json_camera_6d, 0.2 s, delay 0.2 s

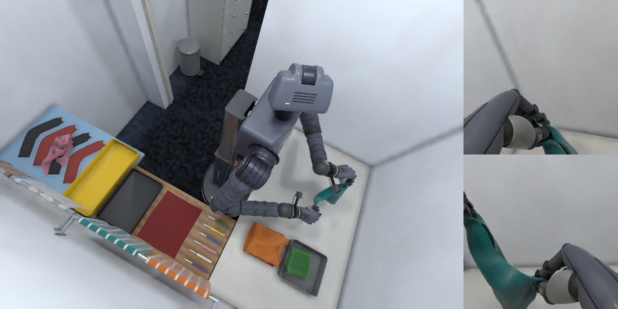R 445 286 1097, 58 -11 81, 74 50 -46, 0, tips 15 42 124, 22 51 126, 6 50 125, -12 47 122, -27 49 109. L 574 145 1029, 40 57 72, -91 33 25, 0, tips 14 -41 125, 22 -55 127, 2 -52 126, -13 -47 122, -28 -49 109. Base. Camera 2085, 12 -37 -92
{"right": {"position": [0.445, 0.286, 1.097], "rotation": [0.354, -0.858, -0.373, 0.736, 0.501, -0.455], "gripper": 0.000, "thumb": [0.015, 0.042, 0.124], "index": [0.022, 0.051, 0.126], "middle": [0.006, 0.050, 0.125], "ring": [-0.012, 0.047, 0.122], "little": [-0.027, 0.049, 0.109]}, "left": {"position": [0.574, 0.145, 1.029], "rotation": [0.094, 0.756, -0.648, -0.912, 0.327, 0.249], "gripper": 0.000, "thumb": [0.014, -0.041, 0.125], "index": [0.022, -0.055, 0.127], "middle": [0.002, -0.052, 0.126], "ring": [-0.013, -0.047, 0.122], "little": [-0.028, -0.049, 0.109]}, "base": [0.000, 0.000, 0.000]}

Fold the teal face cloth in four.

{"right": {"position": [0.431, 0.284, 1.064], "rotation": [0.314, -0.933, -0.177, 0.819, 0.361, -0.446], "gripper": 0.000, "thumb": [0.022, 0.087, 0.095], "index": [0.018, 0.023, 0.111], "middle": [0.005, 0.037, 0.118], "ring": [-0.012, 0.047, 0.122], "little": [-0.027, 0.049, 0.109]}, "left": {"position": [0.561, 0.129, 1.046], "rotation": [0.121, 0.715, -0.688, -0.912, 0.355, 0.208], "gripper": 0.000, "thumb": [0.022, -0.088, 0.095], "index": [0.019, -0.025, 0.111], "middle": [0.005, -0.038, 0.118], "ring": [-0.013, -0.047, 0.121], "little": [-0.028, -0.049, 0.109]}, "base": [0.000, 0.000, 0.000]}
